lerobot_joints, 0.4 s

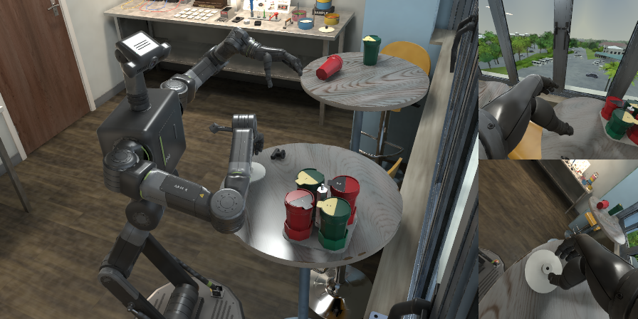R joints 79 14 -73 112 83 -71 3, 299 114 1110, 0 -1 -100, -6 100 -1, 41, tips 15 19 124, 21 75 125, 4 75 125, -13 76 122, -27 78 109. L joints 78 80 -37 131 77 -66 83, 410 254 1351, 44 -58 -68, -90 -32 -31, 92, tips 15 7 124, 21 -101 125, 4 -100 125, -13 -101 122, -28 -100 105. Torso joints 392. Base. Camera 591 -1115 2014, -21 78 -59, 98 21 -6
{"right_j1.pos": 78.7, "right_j2.pos": 13.6, "right_j3.pos": -72.5, "right_j4.pos": 111.9, "right_j5.pos": 83.2, "right_j6.pos": -70.9, "right_j7.pos": 2.5, "right_grip.pos": 43, "right_thumb_x.pos": 15.2, "right_thumb_y.pos": 18.9, "right_thumb_z.pos": 123.9, "right_index_x.pos": 21.3, "right_index_y.pos": 75.0, "right_index_z.pos": 125.0, "right_middle_x.pos": 3.9, "right_middle_y.pos": 75.4, "right_middle_z.pos": 125.1, "right_ring_x.pos": -12.6, "right_ring_y.pos": 76.3, "right_ring_z.pos": 121.9, "right_little_x.pos": -27.0, "right_little_y.pos": 78.0, "right_little_z.pos": 109.2, "left_j1.pos": 78.3, "left_j2.pos": 80.3, "left_j3.pos": -36.6, "left_j4.pos": 130.5, "left_j5.pos": 76.7, "left_j6.pos": -65.8, "left_j7.pos": 82.8, "left_grip.pos": 96, "left_thumb_x.pos": 15.1, "left_thumb_y.pos": 6.8, "left_thumb_z.pos": 124.2, "left_index_x.pos": 21.4, "left_index_y.pos": -100.8, "left_index_z.pos": 125.3, "left_middle_x.pos": 4.1, "left_middle_y.pos": -100.1, "left_middle_z.pos": 125.4, "left_ring_x.pos": -12.6, "left_ring_y.pos": -100.7, "left_ring_z.pos": 121.9, "left_little_x.pos": -28.2, "left_little_y.pos": -100.1, "left_little_z.pos": 104.6, "t1.pos": 392.1, "forward.pos": 0.0, "left.pos": 0.0, "turn_left.pos": 0.0}

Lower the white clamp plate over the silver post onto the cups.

{"right_j1.pos": 78.1, "right_j2.pos": 13.8, "right_j3.pos": -72.9, "right_j4.pos": 111.9, "right_j5.pos": 82.6, "right_j6.pos": -70.4, "right_j7.pos": 2.2, "right_grip.pos": 43, "right_thumb_x.pos": 14.9, "right_thumb_y.pos": 18.3, "right_thumb_z.pos": 123.8, "right_index_x.pos": 21.3, "right_index_y.pos": 75.1, "right_index_z.pos": 124.9, "right_middle_x.pos": 3.9, "right_middle_y.pos": 75.9, "right_middle_z.pos": 125.1, "right_ring_x.pos": -12.6, "right_ring_y.pos": 76.2, "right_ring_z.pos": 121.8, "right_little_x.pos": -27.1, "right_little_y.pos": 78.6, "right_little_z.pos": 109.2, "left_j1.pos": 79.5, "left_j2.pos": 89.6, "left_j3.pos": -32.4, "left_j4.pos": 126.1, "left_j5.pos": 87.5, "left_j6.pos": -63.6, "left_j7.pos": 71.0, "left_grip.pos": 96, "left_thumb_x.pos": 15.2, "left_thumb_y.pos": 6.5, "left_thumb_z.pos": 124.2, "left_index_x.pos": 21.4, "left_index_y.pos": -100.8, "left_index_z.pos": 125.3, "left_middle_x.pos": 4.2, "left_middle_y.pos": -100.3, "left_middle_z.pos": 125.4, "left_ring_x.pos": -12.6, "left_ring_y.pos": -100.9, "left_ring_z.pos": 121.8, "left_little_x.pos": -28.0, "left_little_y.pos": -100.4, "left_little_z.pos": 105.0, "t1.pos": 392.1, "forward.pos": 0.0, "left.pos": 0.0, "turn_left.pos": 0.0}
